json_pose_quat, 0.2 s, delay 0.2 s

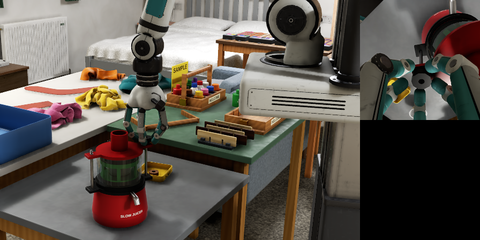R 426 -50 219, 0 0 -100, 94 -35 0, 35, tips 0 -25 147, 24 -8 146, 15 20 146, -15 21 146, -24 -8 146. Base. Camera 100 1291 712, 16 -94 -31, -98 -18 3
{"arm": {"position": [0.426, -0.050, 0.219], "rotation": [0.002, 0.822, 0.570, 0.001], "gripper": 0.035, "thumb": [0.000, -0.025, 0.147], "index": [0.024, -0.008, 0.146], "middle": [0.015, 0.020, 0.146], "ring": [-0.015, 0.021, 0.146], "little": [-0.024, -0.008, 0.146]}, "base": [0.000, 0.000, 0.000]}

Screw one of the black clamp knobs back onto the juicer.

{"arm": {"rotation": [0.001, 0.513, 0.858, 0.001], "index": [0.024, -0.008, 0.147], "middle": [0.014, 0.021, 0.146]}}
